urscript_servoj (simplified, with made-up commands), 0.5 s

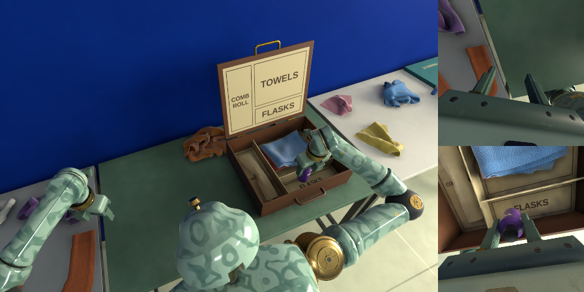R joints 140 92 -100 123 -128 127 -13, 422 -431 128, 14 0 -99, 0 -100 0, 41. L joints 126 60 -80 110 154 -136 74, 503 297 193, 9 0 -100, -49 -87 -5, 59. Torso joints 158. Base. Camera 17 48 924, 62 -22 -75, -38 -93 -5
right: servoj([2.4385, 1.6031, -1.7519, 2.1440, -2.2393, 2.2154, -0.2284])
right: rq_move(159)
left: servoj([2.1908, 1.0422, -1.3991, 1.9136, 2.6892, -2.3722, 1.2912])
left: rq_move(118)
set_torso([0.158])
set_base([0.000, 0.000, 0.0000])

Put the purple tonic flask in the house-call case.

right: servoj([2.3460, 1.6491, -1.8155, 2.1892, -2.2192, 2.0192, -0.1235])
right: rq_move(253)
set_base([0.000, 0.000, -0.0002])
